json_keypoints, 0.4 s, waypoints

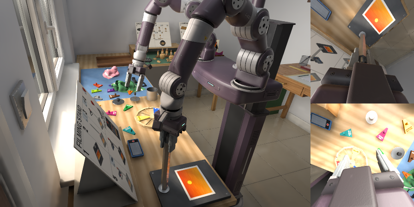R 443 -258 205, 28 19 -94, 54 -84 -1, 82. L 438 303 234, 0 0 -100, -56 83 0, 23. Base. Camera 651 796 688, -27 -83 -48, -96 29 4
{"right": {"points": [409.6, -281.0, 317.6, 415.6, -215.6, 205.0, 470.8, -300.8, 204.3]}, "left": {"points": [437.5, 303.6, 354.5, 426.0, 321.3, 234.4, 450.0, 285.3, 234.6]}, "base": [0.0, 0.0, 0.000]}

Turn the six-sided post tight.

{"right": {"points": [409.5, -280.2, 317.7, 415.3, -215.3, 204.9, 470.4, -300.6, 204.3]}, "left": {"points": [436.6, 304.0, 354.4, 422.3, 326.9, 234.1, 453.8, 280.3, 234.7]}, "base": [0.1, 0.1, 0.000]}
